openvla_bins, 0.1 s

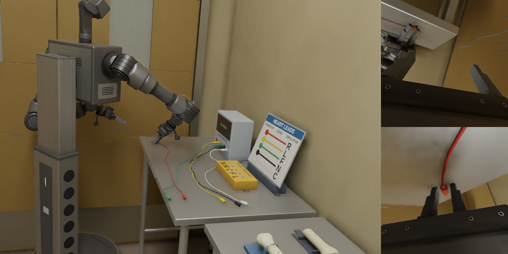R -205 85 2210, -62 66 42, -39 21 -90, 24. L -413 -36 2225, 77 44 47, -43 -19 88, 110. Base. Camera 688, 9 -96 -26

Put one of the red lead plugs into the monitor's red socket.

128 128 128 128 128 128 1 128 128 128 128 128 128 255 128 128 128
